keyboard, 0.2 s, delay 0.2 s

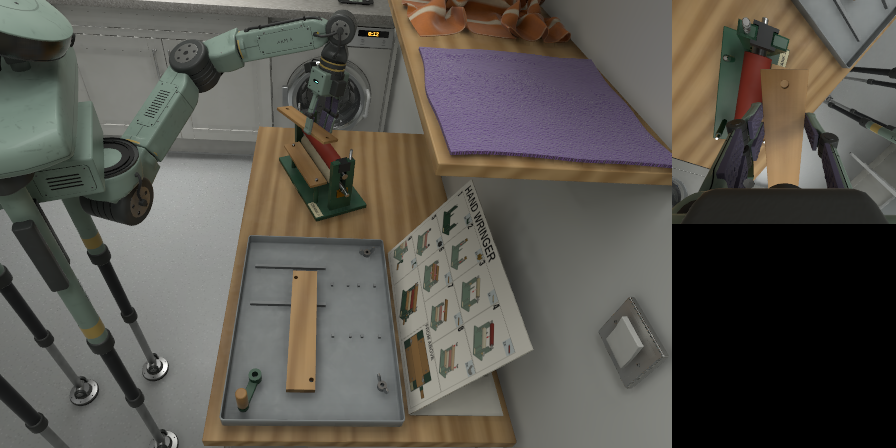R -3 654 1002, -18 97 -17, -73 -25 -64, 49. Base. Camera 890, 5 71 70, 100 -7 0

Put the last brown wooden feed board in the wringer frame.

> d25 f15 w11 e3 x9
